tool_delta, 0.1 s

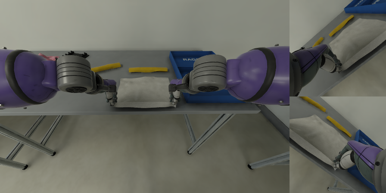R 125 338 303, 0 100 -4, -10 4 99, 0, tips 15 38 126, 22 51 126, 4 49 126, -12 47 122. L -136 338 300, 0 100 -3, -10 -3 -99, 0, tips 15 -39 125, 22 -52 126, 4 -50 126, -12 -47 122. Base. Head 0 46. Camera 1242, 0 72 70, 100 0 0

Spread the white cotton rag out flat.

R500502497499500500500t501513495i499493497m500496498r500501500 L500498497500500500500t501487496i499508497m500502499r500499500 E500499
